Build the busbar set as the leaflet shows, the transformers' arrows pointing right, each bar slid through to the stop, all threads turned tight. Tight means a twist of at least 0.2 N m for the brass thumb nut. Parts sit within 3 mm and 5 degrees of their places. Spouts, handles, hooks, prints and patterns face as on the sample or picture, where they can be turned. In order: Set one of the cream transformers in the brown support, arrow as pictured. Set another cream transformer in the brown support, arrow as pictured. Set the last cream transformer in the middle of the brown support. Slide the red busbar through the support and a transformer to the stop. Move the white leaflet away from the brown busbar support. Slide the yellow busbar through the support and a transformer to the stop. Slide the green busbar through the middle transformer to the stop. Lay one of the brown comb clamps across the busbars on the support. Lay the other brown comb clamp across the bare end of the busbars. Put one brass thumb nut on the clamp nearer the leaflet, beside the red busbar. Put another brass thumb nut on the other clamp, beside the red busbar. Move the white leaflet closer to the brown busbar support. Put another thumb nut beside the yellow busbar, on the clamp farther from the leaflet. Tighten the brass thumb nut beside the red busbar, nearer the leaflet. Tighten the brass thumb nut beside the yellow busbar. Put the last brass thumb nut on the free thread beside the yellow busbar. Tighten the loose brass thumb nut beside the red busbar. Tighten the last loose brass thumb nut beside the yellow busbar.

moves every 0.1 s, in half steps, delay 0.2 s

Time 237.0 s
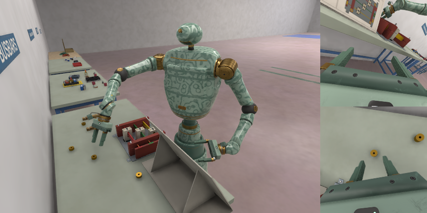C526 R406655444472585454415500552052e435584536 L550680460400508497495468595110e643633506

R491524488497494503500
R497512497
hold
hold
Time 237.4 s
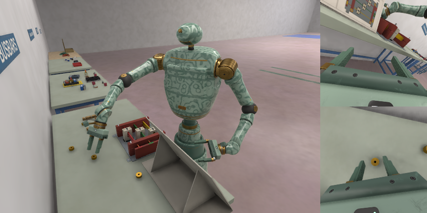C526 R403660440474583451412500548052e440589531 L550680460400507497495468595110e643633506

hold
hold
R500510500
R500522500
R500534500
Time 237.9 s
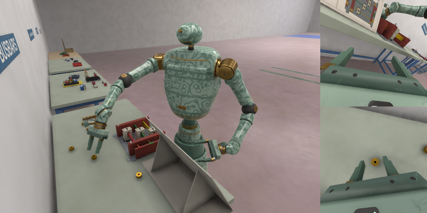C526 R403660440473583451412500548052e441590531 L550680460400507497495468595110e643633506

R500538500
R501534502
R500522500
R500512500
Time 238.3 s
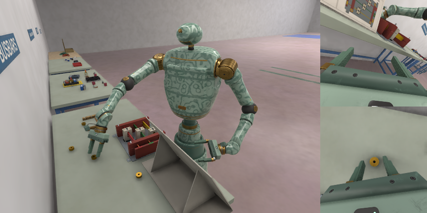C526 R403668440474583451412500548052e446595528 L550680460400507497495468595110e643633506

hold
hold
R499498502500500500460
R499498502500500500460
